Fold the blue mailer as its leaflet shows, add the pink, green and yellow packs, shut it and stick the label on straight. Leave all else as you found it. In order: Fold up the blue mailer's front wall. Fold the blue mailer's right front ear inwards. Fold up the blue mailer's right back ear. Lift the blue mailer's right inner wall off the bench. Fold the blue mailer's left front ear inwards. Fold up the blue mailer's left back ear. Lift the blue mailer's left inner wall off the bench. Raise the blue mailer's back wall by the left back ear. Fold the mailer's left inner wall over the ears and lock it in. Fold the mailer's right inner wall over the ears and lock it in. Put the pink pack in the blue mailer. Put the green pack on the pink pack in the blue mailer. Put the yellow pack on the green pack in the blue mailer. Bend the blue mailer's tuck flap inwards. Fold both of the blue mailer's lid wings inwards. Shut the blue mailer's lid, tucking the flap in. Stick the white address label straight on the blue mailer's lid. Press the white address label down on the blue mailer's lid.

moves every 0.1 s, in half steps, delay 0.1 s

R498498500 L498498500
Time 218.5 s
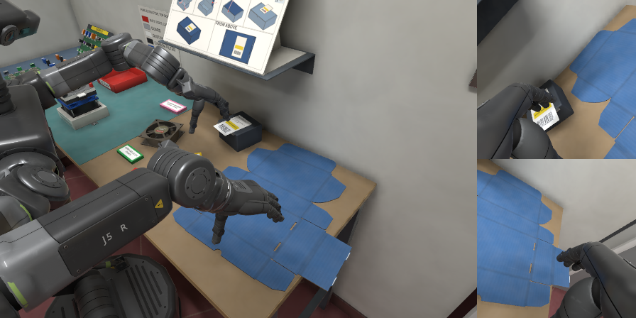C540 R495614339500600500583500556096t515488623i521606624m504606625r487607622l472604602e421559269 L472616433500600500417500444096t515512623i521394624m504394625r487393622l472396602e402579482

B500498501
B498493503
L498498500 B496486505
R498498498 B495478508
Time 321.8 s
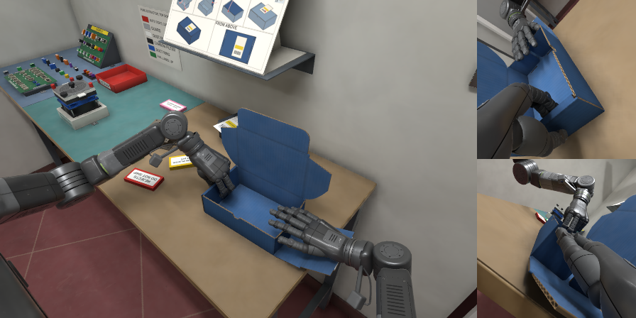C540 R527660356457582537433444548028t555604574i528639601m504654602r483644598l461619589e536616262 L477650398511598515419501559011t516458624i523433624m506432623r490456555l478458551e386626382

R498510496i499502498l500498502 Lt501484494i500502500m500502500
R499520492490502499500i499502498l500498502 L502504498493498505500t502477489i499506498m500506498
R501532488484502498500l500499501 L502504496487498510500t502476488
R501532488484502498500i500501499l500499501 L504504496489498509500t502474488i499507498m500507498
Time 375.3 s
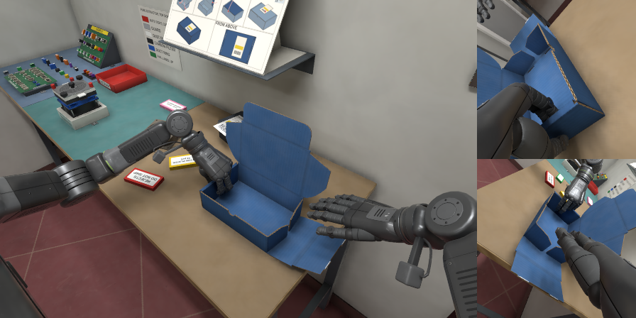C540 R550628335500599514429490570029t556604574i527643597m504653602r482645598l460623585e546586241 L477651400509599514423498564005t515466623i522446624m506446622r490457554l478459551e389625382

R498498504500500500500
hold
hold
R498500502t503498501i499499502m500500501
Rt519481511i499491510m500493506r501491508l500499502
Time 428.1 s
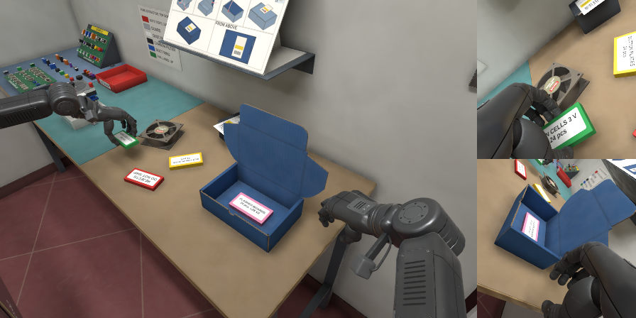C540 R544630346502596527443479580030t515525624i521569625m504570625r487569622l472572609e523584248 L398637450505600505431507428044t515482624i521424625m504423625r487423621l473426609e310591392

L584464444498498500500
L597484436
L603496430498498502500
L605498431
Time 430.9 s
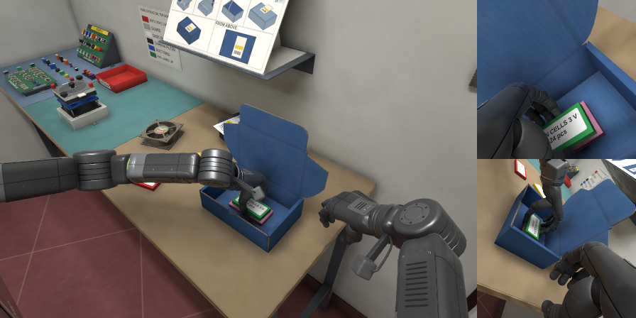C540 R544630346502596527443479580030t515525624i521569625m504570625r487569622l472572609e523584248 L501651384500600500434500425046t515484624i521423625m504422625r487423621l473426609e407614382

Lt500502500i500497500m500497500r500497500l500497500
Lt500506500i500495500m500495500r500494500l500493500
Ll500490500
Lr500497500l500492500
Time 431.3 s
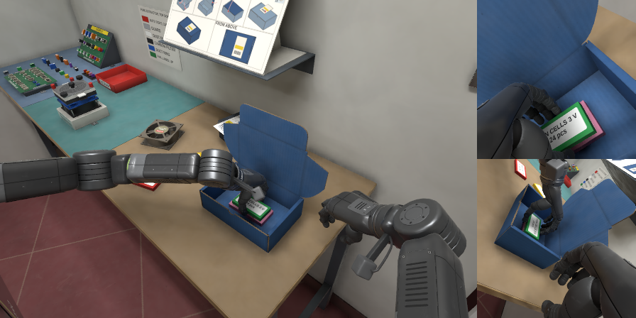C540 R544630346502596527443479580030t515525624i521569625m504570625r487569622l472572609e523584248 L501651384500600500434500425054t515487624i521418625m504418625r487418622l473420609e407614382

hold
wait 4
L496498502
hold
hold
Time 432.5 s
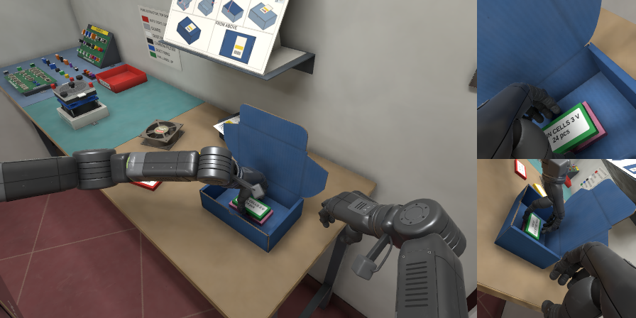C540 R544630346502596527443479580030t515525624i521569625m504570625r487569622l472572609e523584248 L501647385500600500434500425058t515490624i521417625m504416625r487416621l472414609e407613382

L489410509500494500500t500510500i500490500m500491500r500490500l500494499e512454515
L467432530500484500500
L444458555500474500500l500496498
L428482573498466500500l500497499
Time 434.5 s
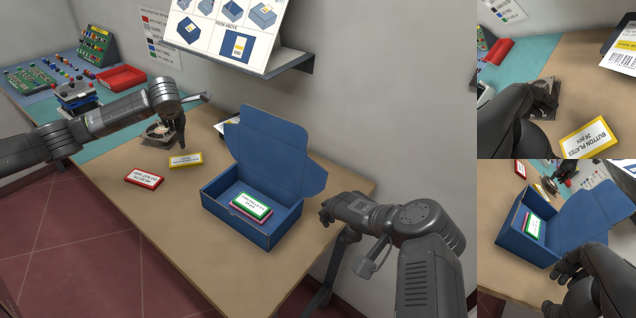C540 R544630346502596527443479580030t515525624i521569625m504570625r487569622l472572609e523584248 L448631439500600500520500402078t515500624i521407625m504407625r487406621l472405607e377606401

hold
L498536502t500501500i500499500m500498500r500499500l500499499
L498572504
L498598502
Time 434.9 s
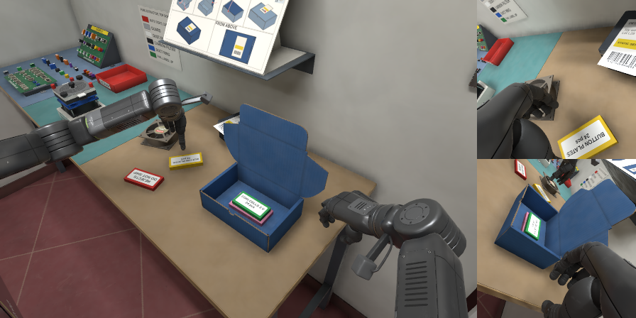C540 R544630346502596527443479580030t515525624i521569625m504570625r487569622l472572609e523584248 L448635439500600500520500402079t515501624i521406625m504406625r487406622l472406607e377606401

L498590504
L498580500
L498562500502500500500
L498534498e498508496
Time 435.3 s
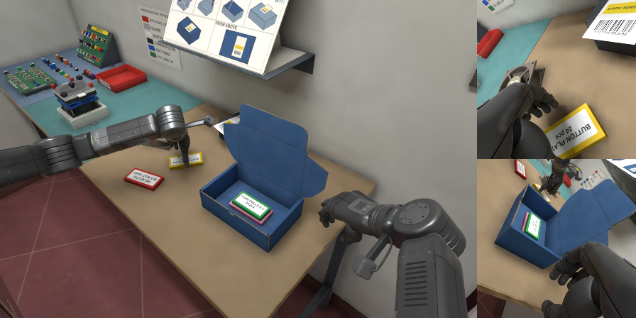C540 R544630346502596527443479580030t515525624i521569625m504570625r487569622l472572609e523584248 L448652440500600500520500402081t515501624i521406625m504405625r487405622l473408608e376614398

hold
hold
L498498500t500497500i500502500m500503500r500503500l500504501
Lt500494500i500505500m500505500r500505500l500506501
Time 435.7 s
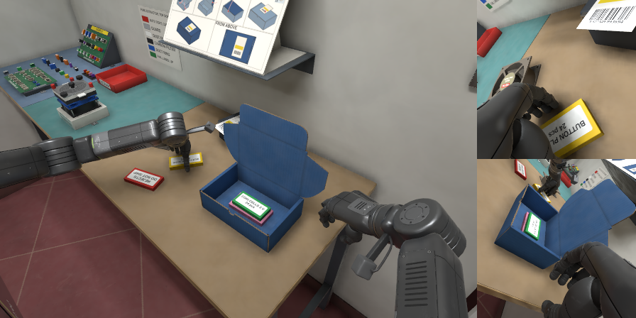C540 R544630346502596527443479580030t515525624i521569625m504570625r487569622l472572609e523584248 L448655440500600500520500402081t515501624i521406625m504405625r487405622l473408608e375615397

Lm500505500r500505500l499505501
Lt500494500i500505500m500505500r500505500l499501499
Lt500495500i500505500m500505500r500505500l499498499
Lt500495500i500505500m500505500r500505500l499497498
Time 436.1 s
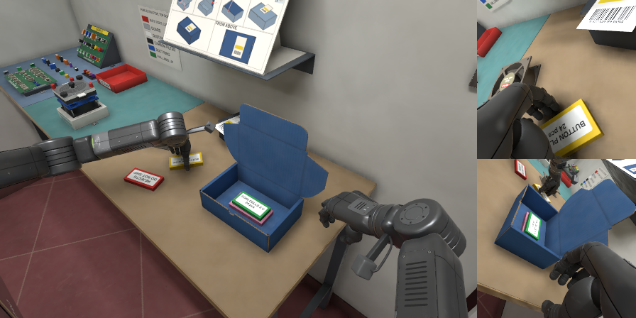C540 R544630346502596527443479580030t515525624i521569625m504570625r487569622l472572609e523584248 L448655440500600500520500402068t515494624i521412625m504411625r487412621l473417611e375615397

Lt500495500i500505500m500505500r500505500l499497498
Lt500495500i500505500m500505500r500505500l499496498
Lt500495500i500505500m500505500r500505500l499492498
Lt500495500i500505500m500505500r500505500
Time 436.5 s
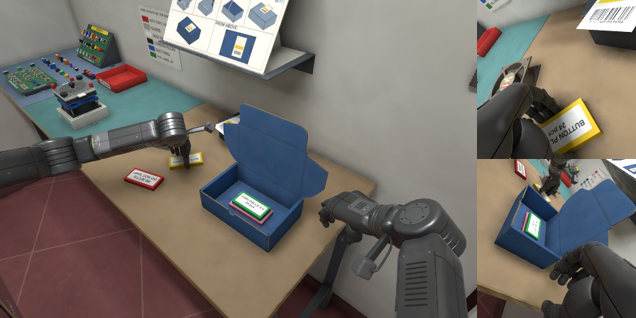C540 R544630346502596527443479580030t515525624i521569625m504570625r487569622l472572609e523584248 L448655440500600500520500402056t515489624i521418625m504418625r487418621l473418611e375615397

Lt500496500i500505500m500505500r500505500
Lt500501500i501500500m500501500r500505500
Lt500494500i500502500r500501500
Lt500488499i500504500m500501500
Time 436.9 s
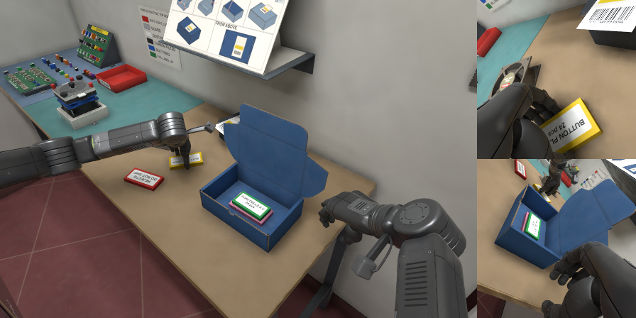C540 R544630346502596527443479580030t515525624i521569625m504570625r487569622l472572609e523584248 L448655440500600500520500402053t516489624i521421626m504421625r487422622l472410609e375615397

Lt500484498i499507499m500503499r500502500
hold
Lt500486498i500509499m500506499
Lr501504499
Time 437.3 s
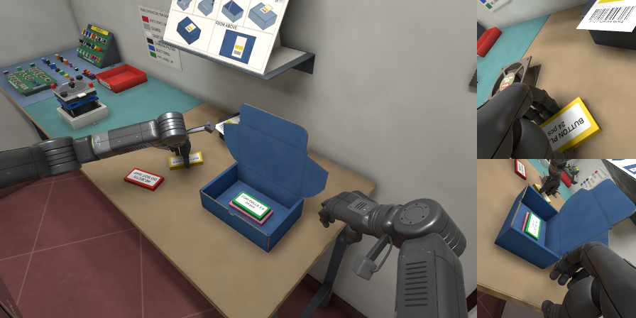C540 R544630346502596527443479580030t515525624i521569625m504570625r487569622l472572609e523584248 L448655440500600500520500402050t516486624i521421625m504421625r487422622l472410609e375615397

Li500509499
Lm500504499
L498476498
L498440500
L498406500500502500500
L498394498500506500500
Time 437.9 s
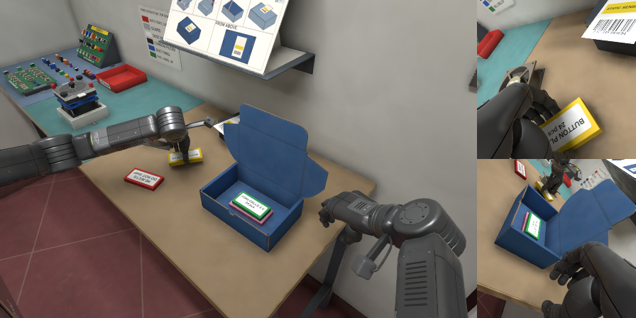C540 R544630346502596527443479580030t515525624i521569625m504570625r487569622l472572609e523584248 L448649440500600500520500402050t516486624i521421625m504422625r488422621l472410609e375614398

L497406492500514500500
L495432489500528500500
L494456487500538500500
L494472485498544500500e459490513
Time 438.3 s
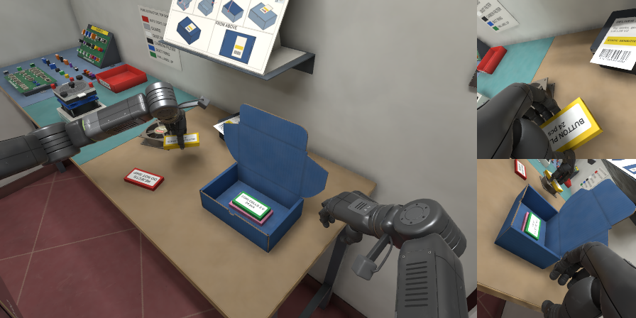C540 R544630346502596527443479580030t515525624i521569625m504570625r487569622l472572609e523584248 L448633439500600501507501400050t516486624i521421625m504422625r488422621l472410609e375608401

L494484483498544500500e459490511
L494490483500544500500
L496492480500544500500
L499494478500544500500
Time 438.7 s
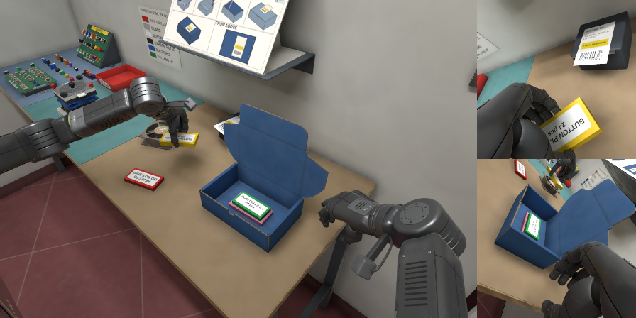C540 R544630346502596527443479580030t515525624i521569625m504570625r487569622l472572609e523584248 L447630435500600500478500403050t516486624i521421625m504422625r488422621l472410609e367606403

L505494475500544498500
L512496468500544498500
L525496457500542500500
L543498441500540500500
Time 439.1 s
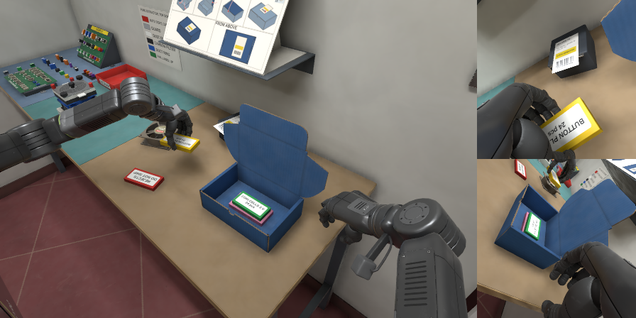C540 R544630346502596527443479580030t515525624i521569625m504570625r487569622l472572609e523584248 L449629430500600500450500413050t516486624i521421625m504422625r488422621l472410609e361606403

L566498428500534500500
L581498420498520498500e571502490
L591498419498510500500e589500486
L591500419500502500500e596500479
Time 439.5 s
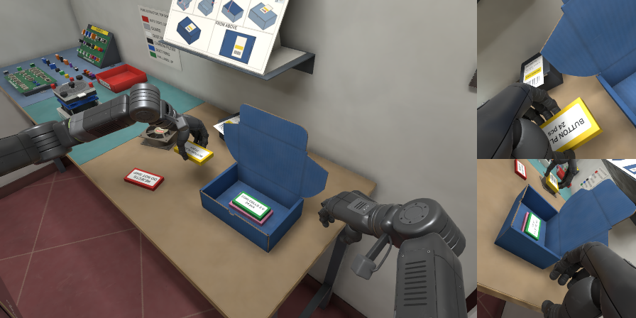C540 R544630346502596527443479580030t515525624i521569625m504570625r487569622l472572609e523584248 L462629416500600500434500425050t516486624i521421625m504422625r488422621l472410609e369607402

L593500419t499485498i500508499r500502500
L591498419
L589500421
L591500419
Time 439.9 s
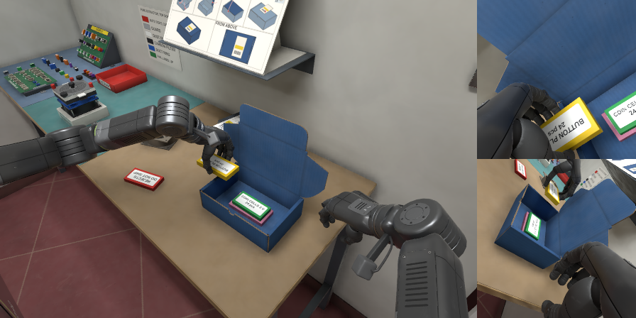C540 R544630346502596527443479580030t515525624i521569625m504570625r487569622l472572609e523584248 L481630401500600500434500425050t515486624i521421625m504421625r487422622l472410609e388607397

L590508423
L582522428e578494445
L562544444e553506454
L531566470e521522469
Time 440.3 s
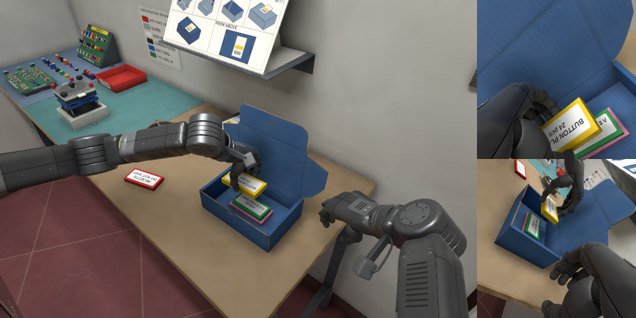C540 R544630346502596527443479580030t515525624i521569625m504570625r487569622l472572609e523584248 L498633387499600500434499425050t515486624i521421625m504421625r487422622l472410609e406606387

L507572491
L496560500
L496538500t500493500i500504500m500502500r500501500
Lt501500500i500501500m500501500r500501500
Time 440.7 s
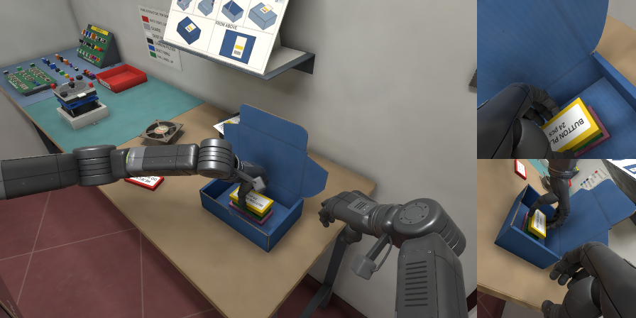C540 R544630346502596527443479580030t515525624i521569625m504570625r487569622l472572609e523584248 L501646385500600500434500425050t515486624i521421625m504421625r487422622l472410609e408611383

Lt500501500i500499500m500499500r500499500l500499500
L496498500t500501500i500498500m500498500r500498500l500498499
L496498500t500501500i500497500m500497500r500497500l500497499
Lt500502500i500497500m500497500r500496500l500496499
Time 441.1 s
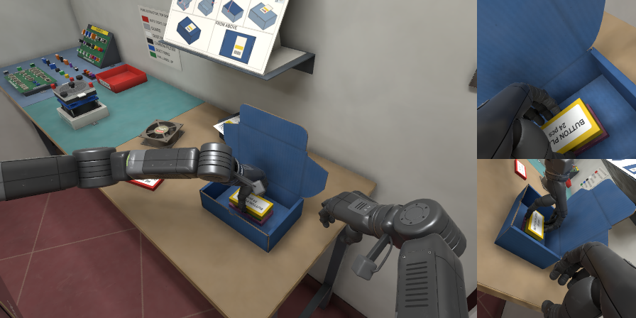C540 R544630346502596527443479580030t515525624i521569625m504570625r487569622l472572609e523584248 L501647385500600500434500425054t515489624i521419626m504420625r487421622l473410609e407612382

Lt500507500i500492500m500492500r500490500l500492497
Lt500506500l500495498
Li500495500l500497499
Ll500501500
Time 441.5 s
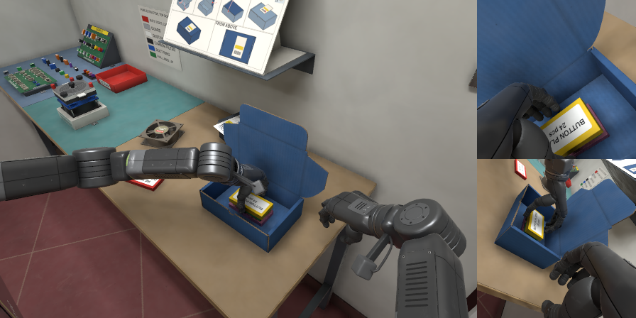C540 R544630346502596527443479580030t515525624i521569625m504570625r487569622l472572609e523584248 L501647385500600500434500425067t515494624i521412626m504413625r487412622l473404606e407612383

Ll500503501
Ll500503501
Ll500504502
Ll500504502
Ll500502501
hold
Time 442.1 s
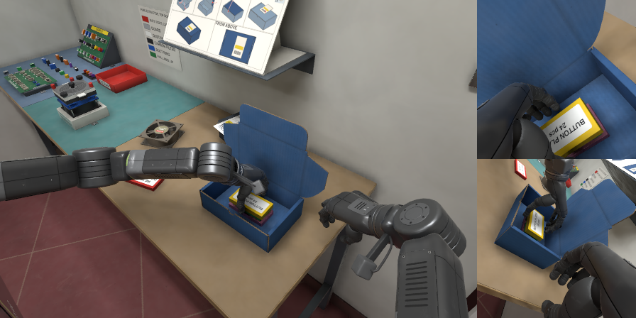C540 R544630346502596527443479580030t515525624i521569625m504570625r487569622l472572609e523584248 L501647385500600500434500425069t515495624i521411626m504412625r487411622l473409609e407612383

Re498516502
Re496530502
Re496538504
Re495538507
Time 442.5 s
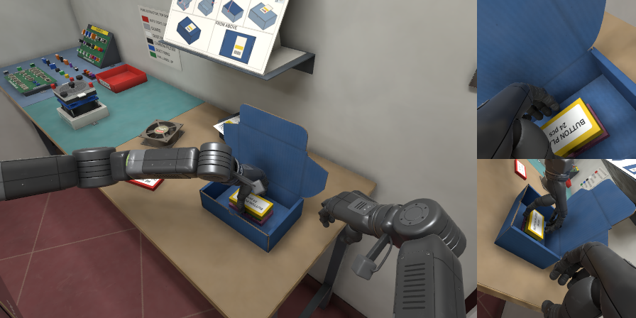C540 R544630346502596527443479580030t515525624i521569625m504570625r487569622l472572609e523587248 L501647385500600500434500425069t515495624i521411626m504412625r487411622l472409609e407612383

Re493540507
Re493540509
Re491542511
Re489544513
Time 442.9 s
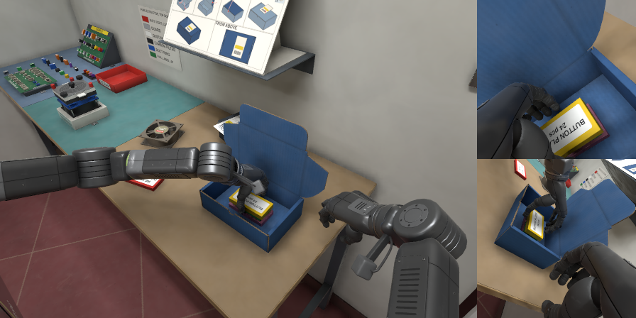C540 R544630346502596527443479580030t515525624i521569625m504570625r487569622l472572609e522594249 L501647385500600500434500425069t515495624i521411626m504412625r487411622l472409609e407612383

Re490540515
Re488540516
hold
hold
